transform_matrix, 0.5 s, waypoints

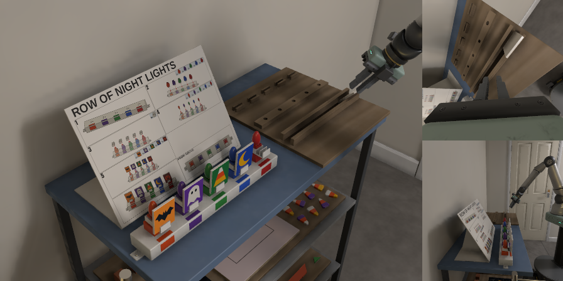R 464 -257 980, 58 -1 -82, -79 -25 -56, 17. Base. Camera 493 1015 1703, 24 -76 -61, -95 -30 0
matrix: 0.195 -0.792 0.579 0.464 -0.969 -0.246 -0.009 -0.257 0.149 -0.560 -0.815 0.980; gripper: 0.017
base: 0.000 0.000 0.000

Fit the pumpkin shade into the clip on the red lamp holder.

matrix: -0.236 -0.675 0.700 0.437 -0.936 0.352 0.024 -0.334 -0.263 -0.649 -0.714 0.949
